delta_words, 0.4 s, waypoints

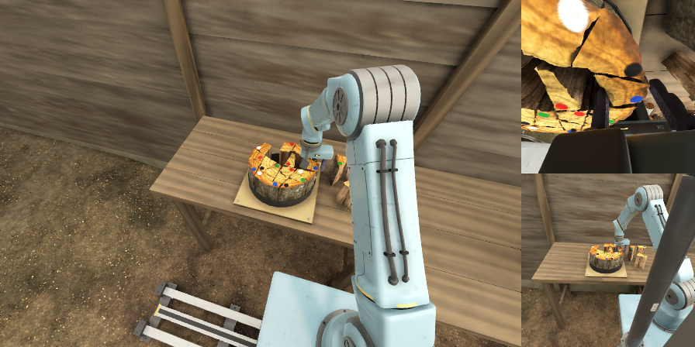R 162 604 510, -1 99 -13, 99 0 -11, 53. Base. Camera 733, 0 79 62, 100 0 0

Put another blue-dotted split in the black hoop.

R left 2 up 17 tipaway 0 B500500500
